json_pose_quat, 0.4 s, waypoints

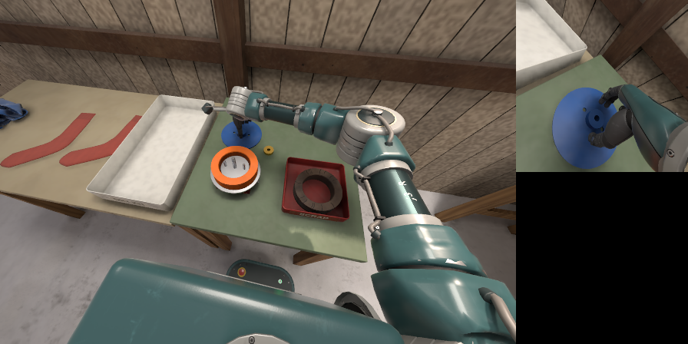R 614 188 878, 1 1 -100, 96 26 1, 62, tips 15 8 124, 24 85 125, 6 86 125, -10 40 66, -22 39 59. Base. Camera 121 13 1384, 51 11 -85, 20 -98 0
{"arm": {"position": [0.614, 0.188, 0.878], "rotation": [0.000, 0.606, 0.795, 0.004], "gripper": 0.062, "thumb": [0.015, 0.008, 0.124], "index": [0.024, 0.085, 0.125], "middle": [0.006, 0.086, 0.125], "ring": [-0.010, 0.040, 0.066], "little": [-0.022, 0.039, 0.059]}, "base": [0.000, 0.000, 0.000]}

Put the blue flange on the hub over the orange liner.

{"arm": {"position": [0.614, 0.188, 0.862], "gripper": 0.028, "thumb": [0.015, 0.026, 0.124], "index": [0.024, 0.069, 0.125], "middle": [0.006, 0.069, 0.125], "little": [-0.021, 0.039, 0.060]}}
